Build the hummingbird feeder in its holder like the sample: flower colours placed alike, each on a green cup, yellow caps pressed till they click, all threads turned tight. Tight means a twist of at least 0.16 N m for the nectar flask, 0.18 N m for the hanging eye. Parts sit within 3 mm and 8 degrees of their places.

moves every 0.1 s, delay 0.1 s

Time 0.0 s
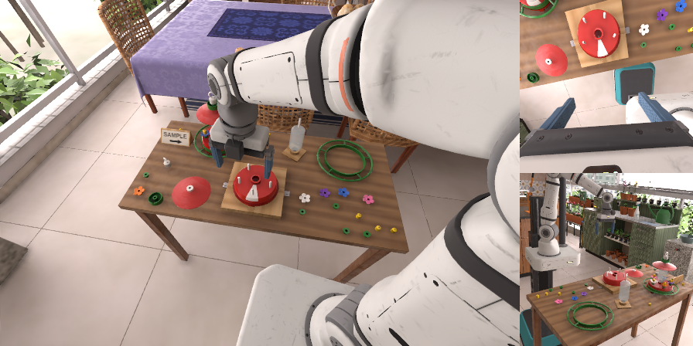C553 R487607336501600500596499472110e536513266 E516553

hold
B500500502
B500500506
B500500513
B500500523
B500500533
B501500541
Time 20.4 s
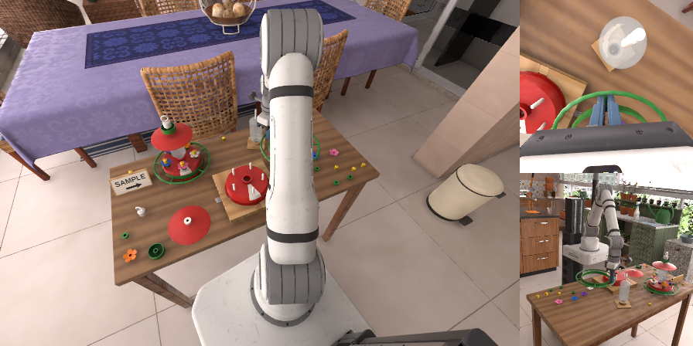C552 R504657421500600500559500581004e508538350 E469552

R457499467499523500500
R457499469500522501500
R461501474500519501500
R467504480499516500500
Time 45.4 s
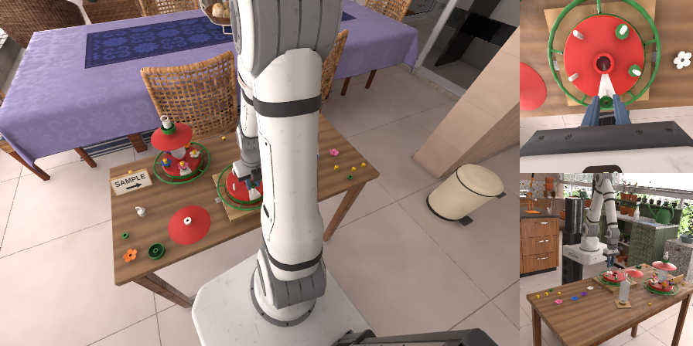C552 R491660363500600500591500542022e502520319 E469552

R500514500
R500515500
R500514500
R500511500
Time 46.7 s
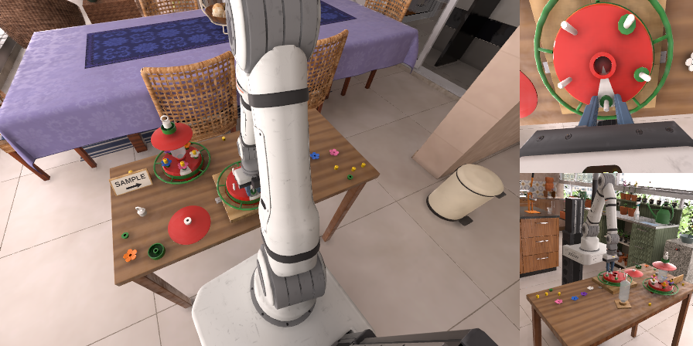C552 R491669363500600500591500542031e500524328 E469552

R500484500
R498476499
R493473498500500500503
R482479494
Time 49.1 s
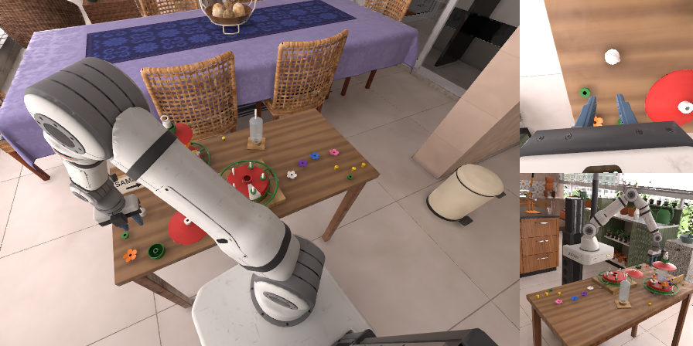C552 R391674332501600500591499542035e445542309 E469552

R483503494
R492501498
hold
R500500500
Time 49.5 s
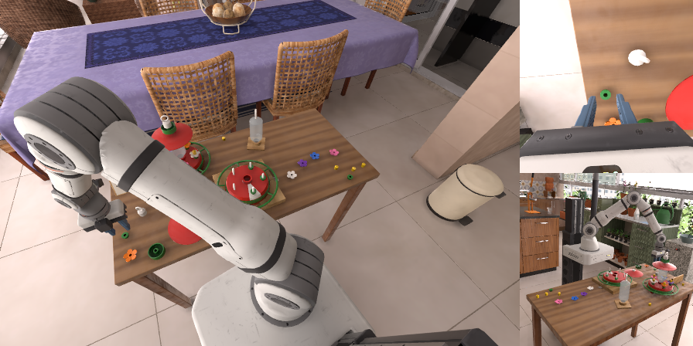C552 R382675329501600500591499542035e440546308 E469552

hold
R500501500499501500500
R500508498499505500500
R500516497500508500500
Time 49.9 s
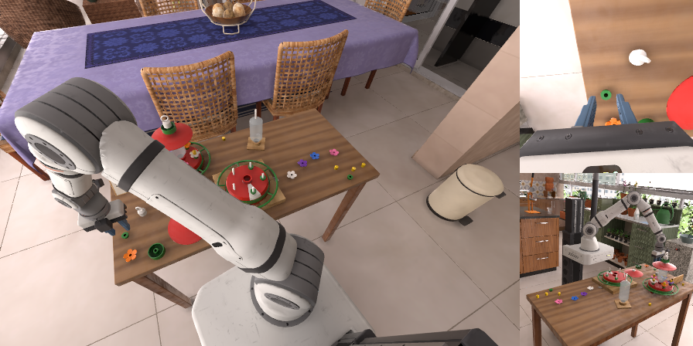C552 R382676329500600499592500540035e440547308 E469552

R500519497500506500500
R500517499
R501513500
R500509500501500500465
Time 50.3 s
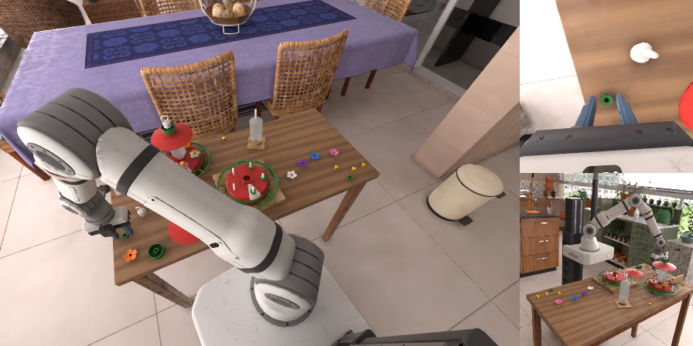C552 R382683328500600499594500534035e437550309 E469552

R500504500
R500501500500501500500
hold
R500500500500500500500
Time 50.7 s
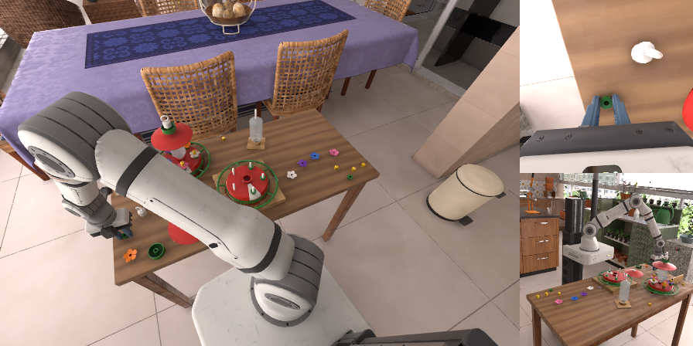C552 R382685328500600500594500533021e436552309 E469552

hold
R501499500
R503494501
R507488503
R518484507500499500500
R531484513
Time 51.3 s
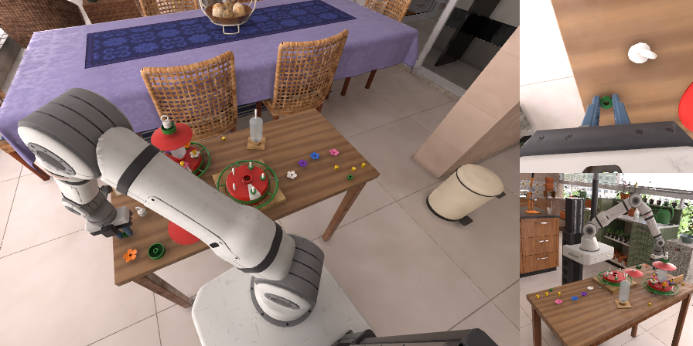C552 R383682329500600500594500533020e438550309 E469552

R541484518500499500500
R547485520500499500500
R549485520
R549485520500499499500
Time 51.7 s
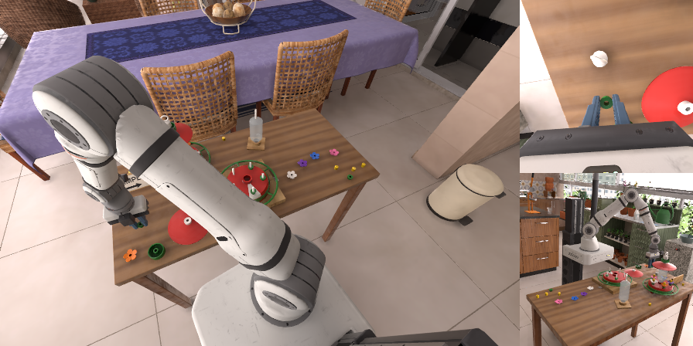C552 R399676335500600500594500535020e448541312 E469552

R549486520500498499500
R549486520
R549486520500499500500
R549485520500499499500
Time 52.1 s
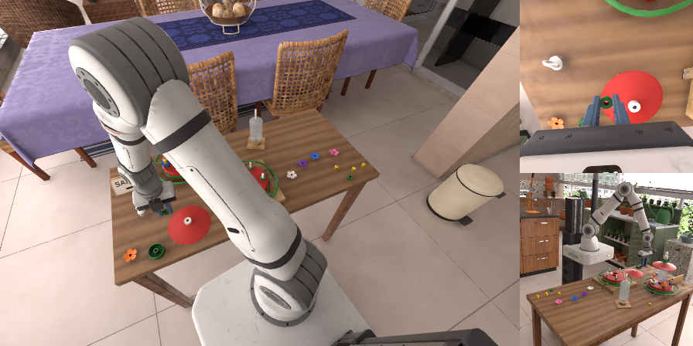C552 R420670344500600499593501537020e462532316 E469552

R549486521501498499500
R549486521
R549485521
R549485521500499499500
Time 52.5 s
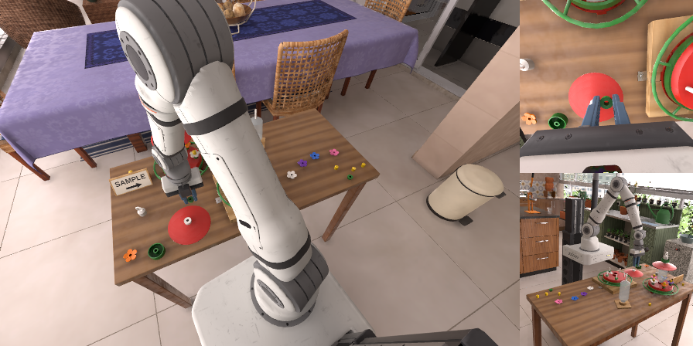C552 R441664352500600500592501539020e476525318 E469552

R549486521500498499500
R548487520
R544490518501499499500
R537495516
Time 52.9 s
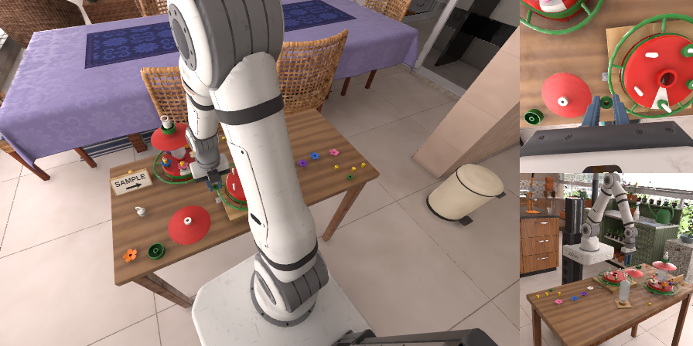C552 R461658361500600499591501541020e489521317 E469552

R526500511500499499500
R515502507
R507501503
R502500502
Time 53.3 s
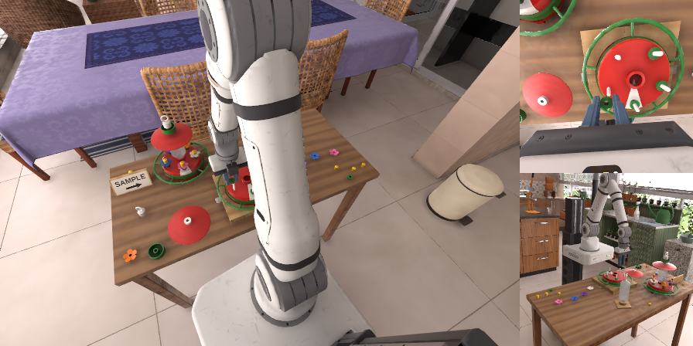C552 R473657366500600499591500542020e495521319 E469552

hold
hold
R500505501
R500510501
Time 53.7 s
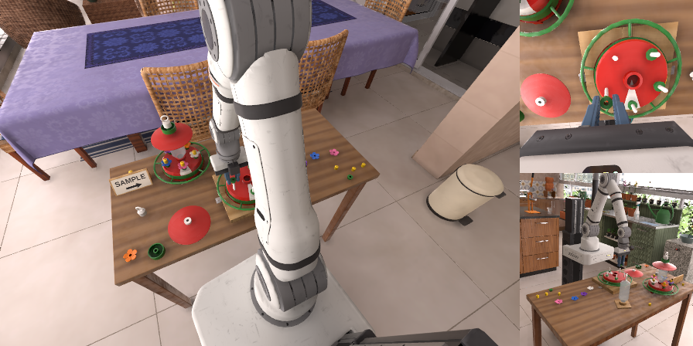C552 R473657366500600500591500542020e495521320 E469552

R500511502
R500510501
R500511500
R500514500
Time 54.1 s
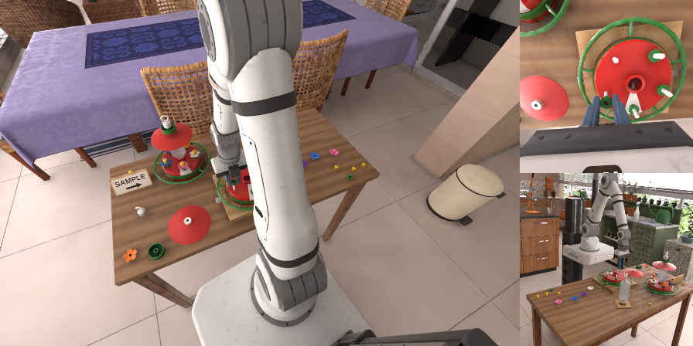C552 R473661367500600499591500542020e493522323 E469552

R500516500
R500514500
R500511500
R500508500
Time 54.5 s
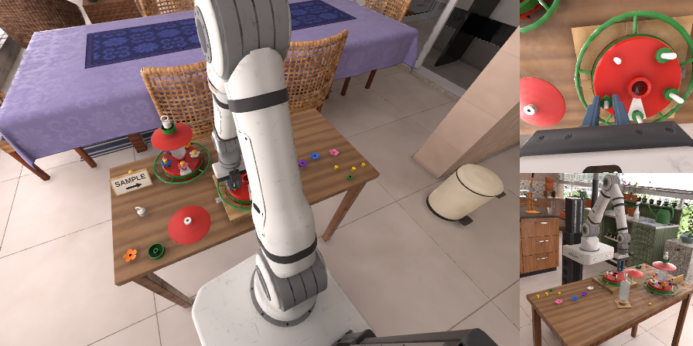C552 R473667367500600499591500542020e491525328 E469552

R500504500
hold
hold
R500500500500500500511
R500499500
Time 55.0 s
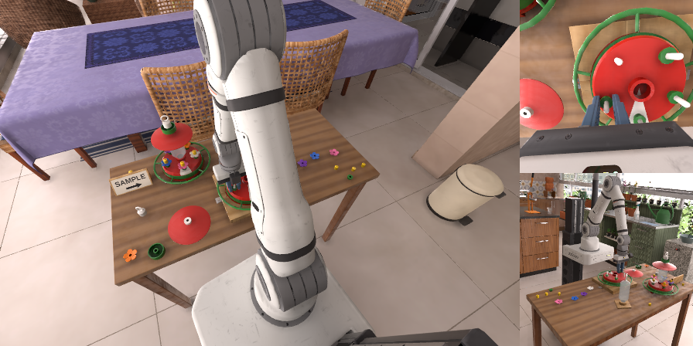C552 R473669367500600500591500542020e490527330 E469552

R500498500
R500496500
R500491500
R500484500
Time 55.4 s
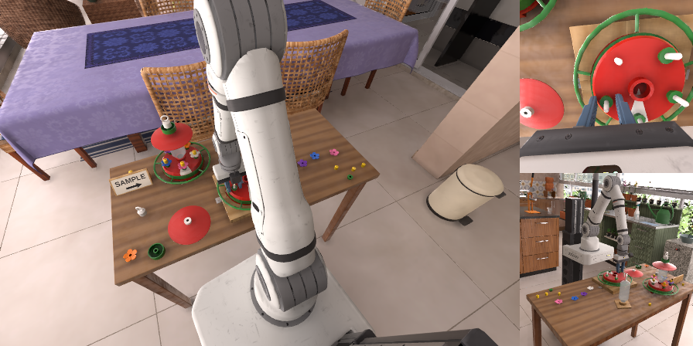C552 R473668367500600500591500542031e491525328 E469552

R502477500
R506473501500500500503
R516479504
R528488506
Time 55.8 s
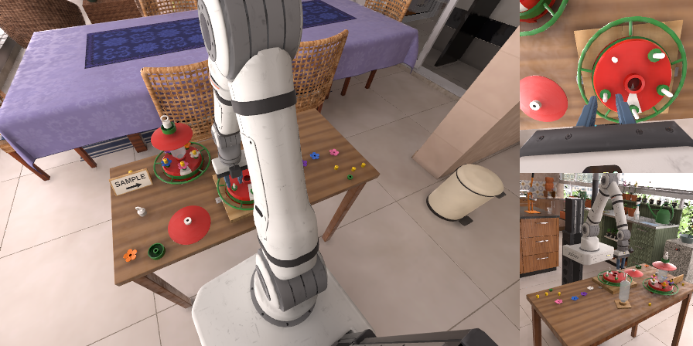C552 R475660367500600500591500542032e494522322 E469552

R541496509
R549498511
R553500512
R554501512
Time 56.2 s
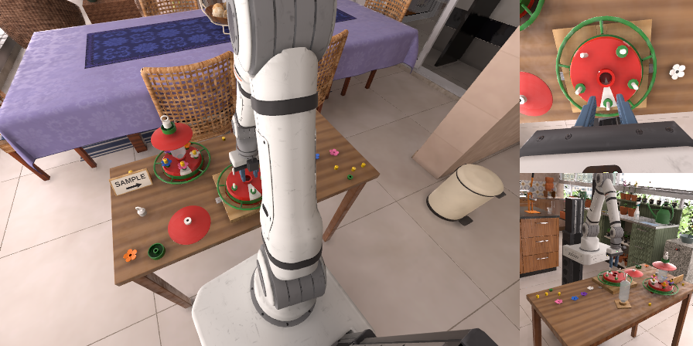C552 R490656371500600499591501542034e502520320 E469552

R553503512
R553505512
R553509512
R553511512
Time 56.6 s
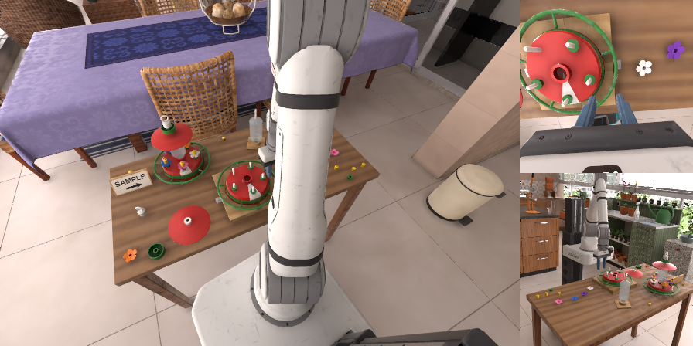C552 R515658376499600499591501542034e514522326 E469552

R553512512
R553512512
R552512512
R552512512
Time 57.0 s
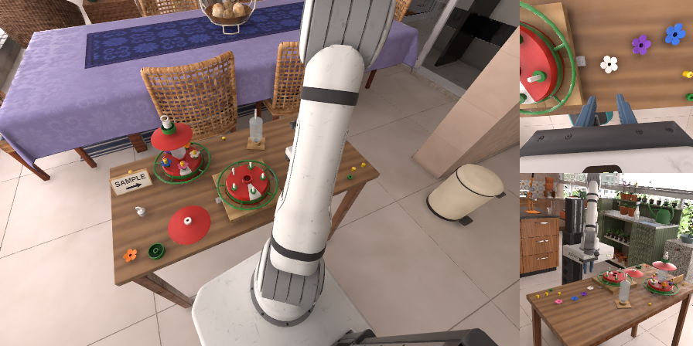C552 R534662381499600499591501542034e523526331 E469552

R553512512
R553512512
R552512512501500499500
R552512512
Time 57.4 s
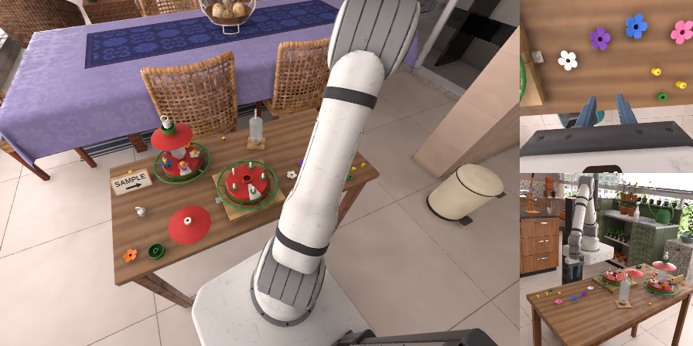C552 R556667386499600499591501542034e535532337 E469552

R552512512
R551511512
R545510510500500499500
R538508508
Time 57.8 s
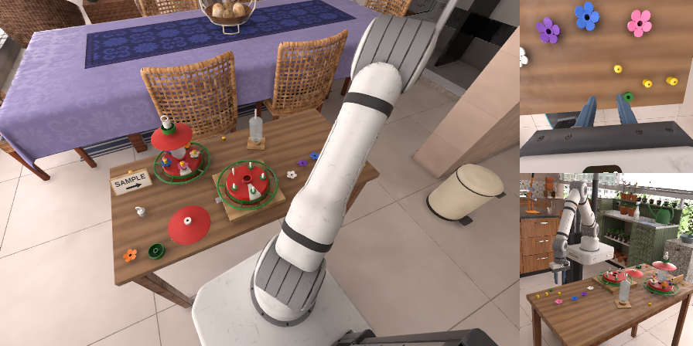C552 R578672391499600500591501542034e548540342 E469552

R527506506
R516504504
R507502502
hold
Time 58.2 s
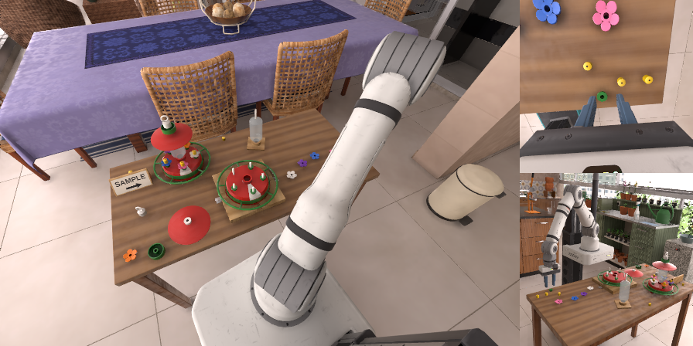C552 R590675394500600500591501542034e555546344 E469552

hold
hold
hold
R498501498500504500500
R497504495500509500500
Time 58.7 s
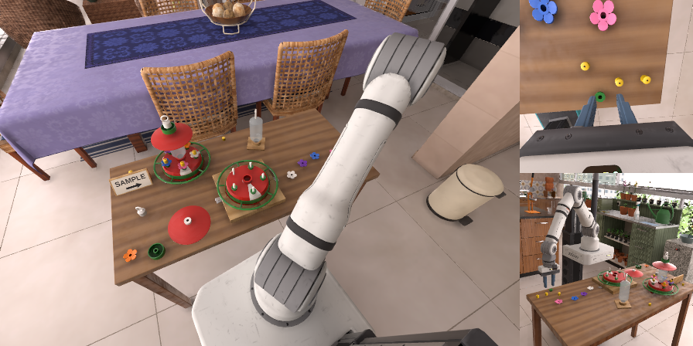C552 R591675394500600500591500542034e555546344 E469552

R495508493500513500500
R495510493500515500500
R496510495500511500500
R498509497500505500500
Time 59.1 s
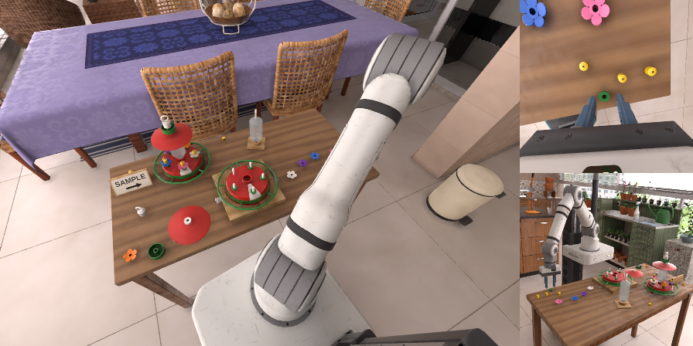C552 R589679391500600500597500523034e555547344 E469552

R499511499
R500513500
R500511500
R500506500500500500465
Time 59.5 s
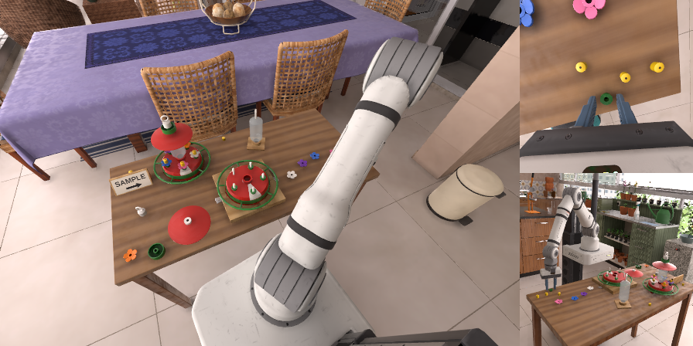C552 R589683391500600500598500521034e556549346 E469552

hold
R500501500
hold
hold
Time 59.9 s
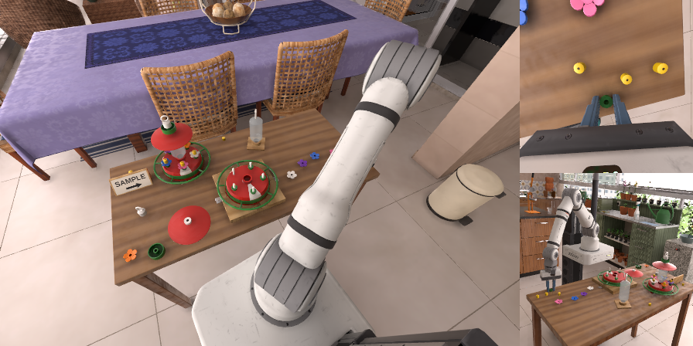C552 R589685391500600500598500521022e557550346 E469552

hold
R500499500
R497494500
R491487500
R477483499500499500500
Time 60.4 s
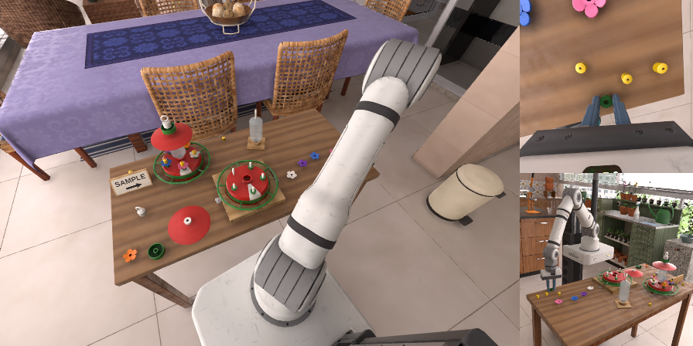C552 R588683391500600500598500521021e556549346 E469552

R464482498500498500500
R453483497500497500500
R447483497500497500500
R445484497500497501500
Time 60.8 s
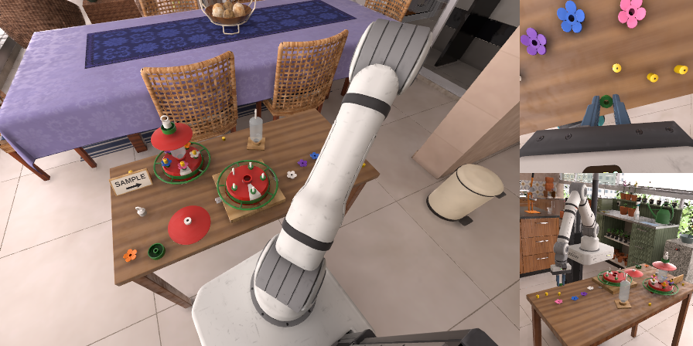C552 R572676390501600500597499524021e547541344 E469552

R445484497500497501500
R445484497500497501500
R444483497500497501500
R444484498500497501500
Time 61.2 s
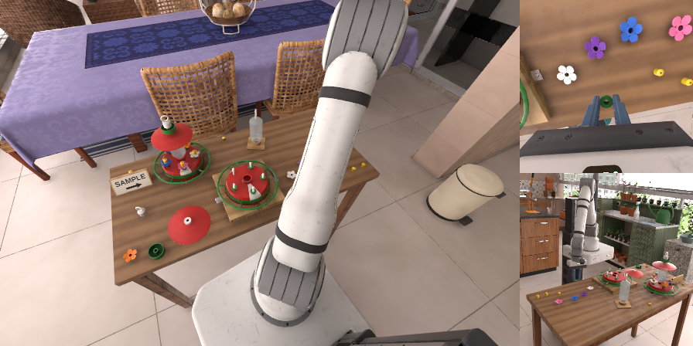C552 R548669388500600500596500528021e533533340 E469552

R444484498500497501500
R444484497499497501500
R445483497499497501500
R445484497500497501500
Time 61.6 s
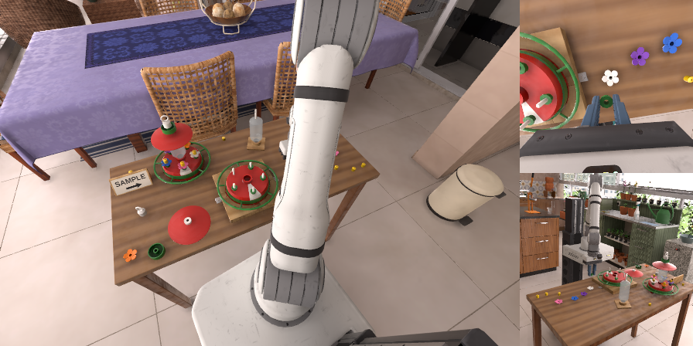C552 R525662387500600499595500533021e519527335 E469552

R444485498500497501500
R443489497500497501500
R443492498500497501500
R442496498500497501500
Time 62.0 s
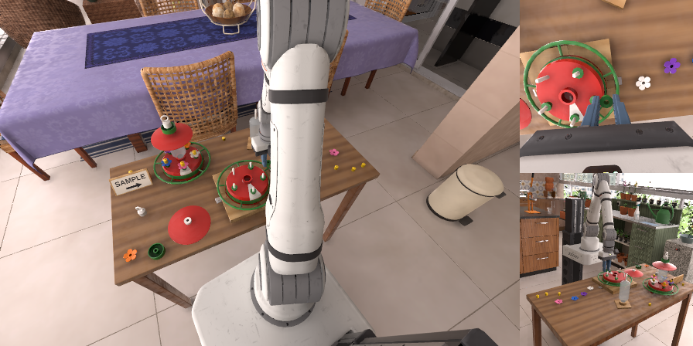C552 R501656386500600500593500537021e508524329 E469552

R443499498500497501500
R448501498
R456501498499498501500
R469502499
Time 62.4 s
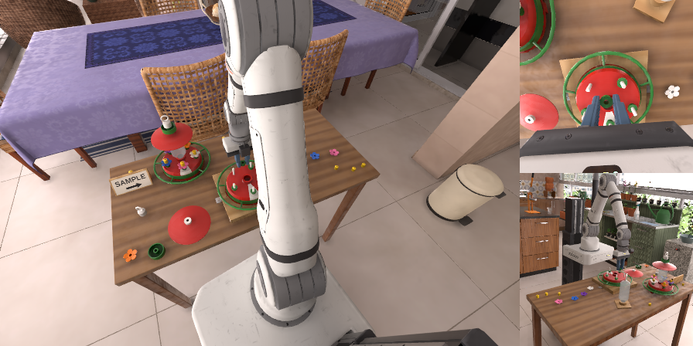C552 R477656384500600500591500541021e496525329 E469552

R481503500500499500500
R491502500
hold
R500500500
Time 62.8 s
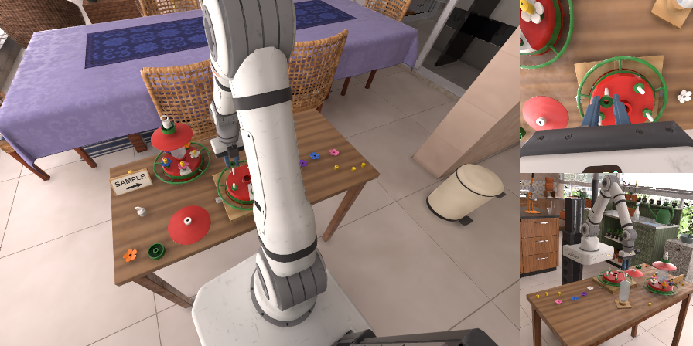C552 R471657384500600500591500541021e493526329 E469552

hold
R500501500
R501505500
R501510500
R501511500
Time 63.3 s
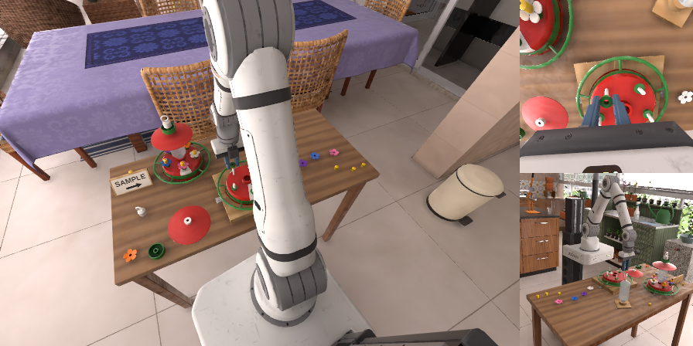C552 R472658384500600500591500541021e493526330 E469552

R500509500
R500511499
R500514500
R500515500
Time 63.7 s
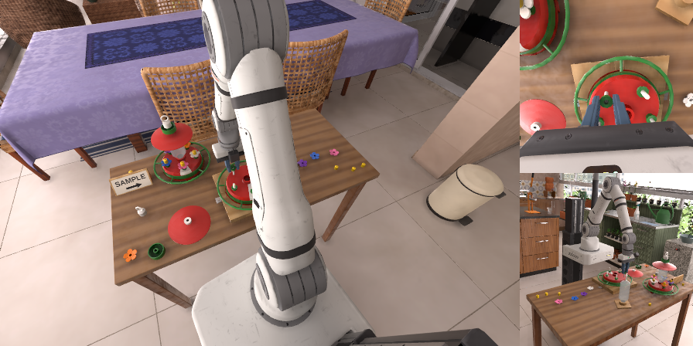C552 R472663384500600500591500541021e492528333 E469552

R500514500
R500511500
R500508500
R500504500
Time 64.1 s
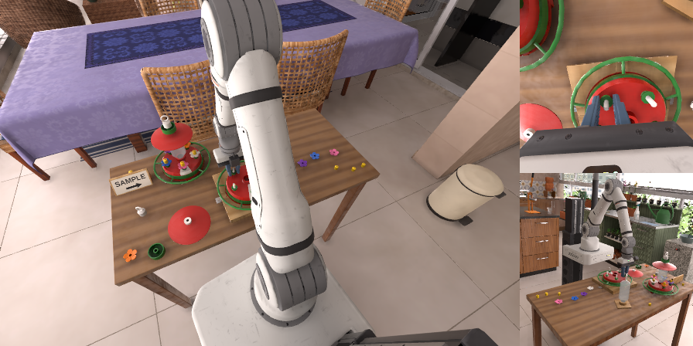C552 R472669384500600500591500541021e490531337 E469552

hold
hold
R500500500500500500511
R500499500
R500498500
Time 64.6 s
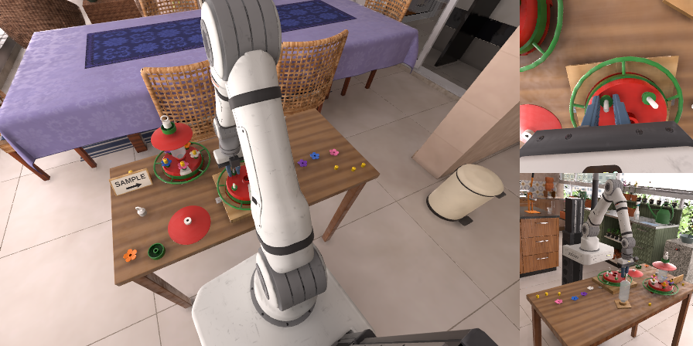C552 R472669384500600500591500541022e490531338 E469552

R501496500
R501491500
R501484500
R502477500
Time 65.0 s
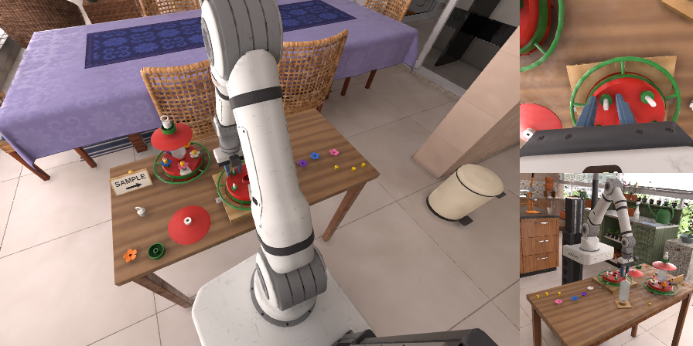C552 R472667384500600500591500541032e490530336 E469552

R506473501500502500522
R517479503500505500500
R529488506500509500500
R541495508500512500500
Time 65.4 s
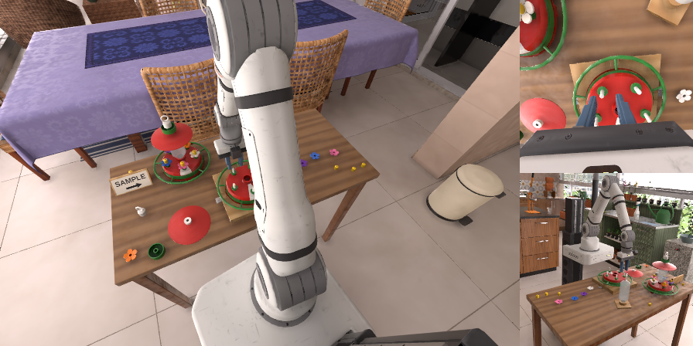C552 R477657385500600500593500537040e496525330 E469552

R549499509500515500500
R554501510500516500500
R554504511500517500500
R552511511500516499500
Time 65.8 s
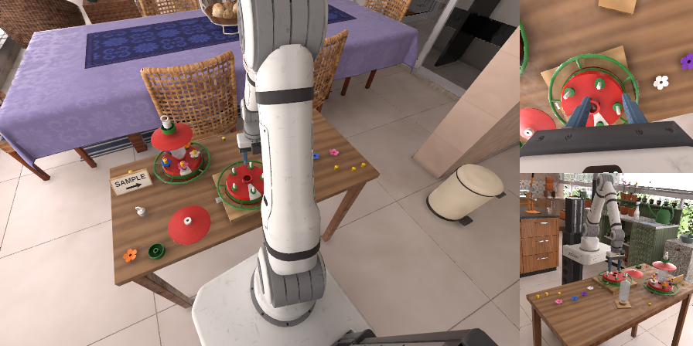C552 R498657389499600500599501516054e506525332 E469552

R550519510500515499500
R549524510500515499500
R547525509500514499500
R539525508500512499500
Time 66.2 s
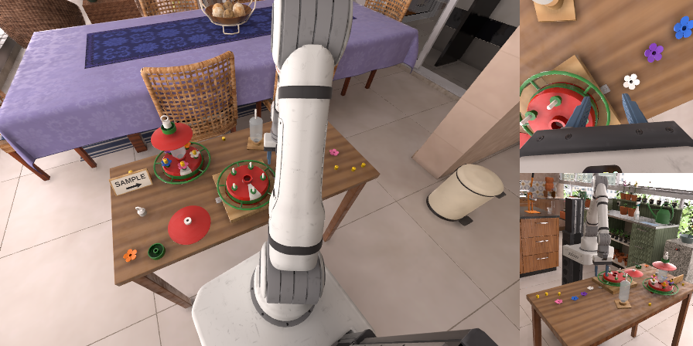C552 R516664393500600500600500496054e514529338 E469552

R530525506500509499500
R520519504500506500500
R512512502501504500500
R505505501
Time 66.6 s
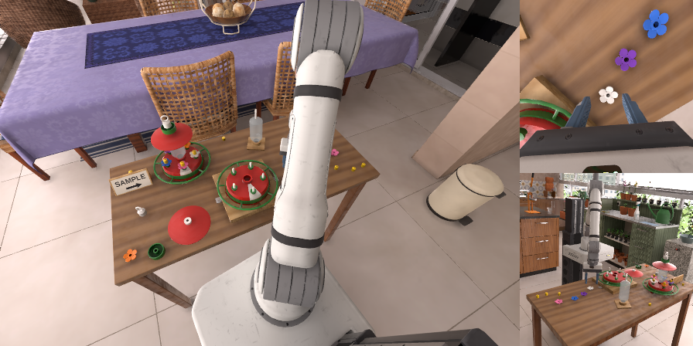C552 R529674395500600499598500482054e522536346 E469552

hold
hold
R500500500
R500501499
R498505496500499500500
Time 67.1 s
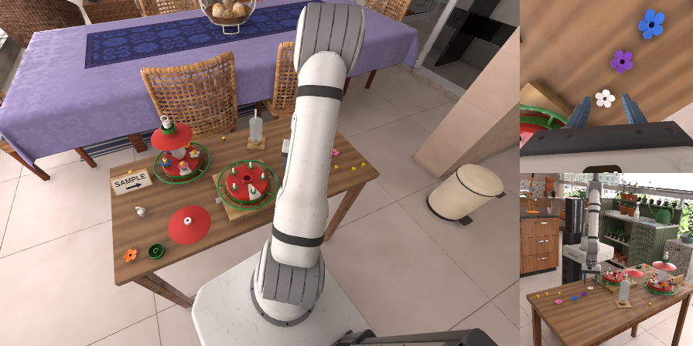C552 R531675396500600500598500480054e522537347 E469552

R497510493500497500500
R497513493
R498513495500498500500
R499513497
